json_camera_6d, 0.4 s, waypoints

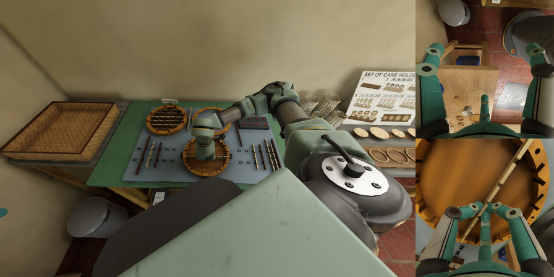R -7 92 690, 4 54 84, -3 84 -54, 3, tips 0 -12 147, 6 5 146, -6 5 147. L -515 190 266, 0 61 80, 86 -40 31, 142, tips 0 82 147, 71 -41 147, -71 -41 147. Base. Head -30 53. Camera 645, 0 -60 -80
{"right": {"position": [-0.007, 0.092, 0.690], "rotation": [0.999, -0.001, -0.049, -0.026, 0.840, -0.541], "gripper": 0.003, "thumb": [0.000, -0.012, 0.147], "index": [0.006, 0.005, 0.146], "middle": [-0.006, 0.005, 0.147]}, "left": {"position": [-0.515, 0.190, 0.266], "rotation": [-0.507, -0.687, 0.522, 0.862, -0.403, 0.307], "gripper": 0.142, "thumb": [0.000, 0.082, 0.147], "index": [0.071, -0.041, 0.147], "middle": [-0.071, -0.041, 0.147]}, "base": [0.000, 0.000, 0.000], "head": [-0.531, 0.919]}

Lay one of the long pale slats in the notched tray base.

{"right": {"position": [-0.007, 0.092, 0.689], "rotation": [0.999, 0.010, -0.046, -0.034, 0.834, -0.550], "gripper": 0.011, "thumb": [0.000, -0.016, 0.147], "index": [0.010, 0.007, 0.145], "middle": [-0.009, 0.006, 0.147]}, "left": {"position": [-0.516, 0.190, 0.267], "rotation": [-0.506, -0.687, 0.521, 0.862, -0.402, 0.307], "gripper": 0.142, "thumb": [0.000, 0.082, 0.147], "index": [0.071, -0.041, 0.147], "middle": [-0.071, -0.041, 0.147]}, "base": [0.000, 0.000, 0.001], "head": [-0.530, 0.919]}
